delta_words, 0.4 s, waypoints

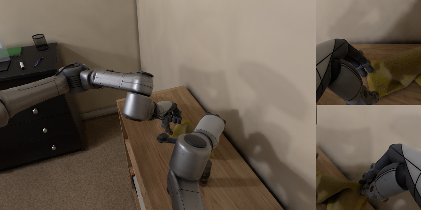R 150 498 458, 18 87 45, 55 -47 69, 0, tips 17 42 135, 26 56 136, 8 57 136, -11 51 132. L 56 574 566, 29 96 2, -44 16 -88, 39, tips 14 -23 134, 25 -78 135, 7 -78 135, -11 -79 131. Camera 627, -1 64 77, 100 1 0

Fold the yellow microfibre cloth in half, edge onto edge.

R right 1 tipaway 0t505539480i493478489m498487493r500500500 L left 1 down 19 near 4 tipnear 5 tipright 1 close 1t500500500i500501500m500500499r500500500
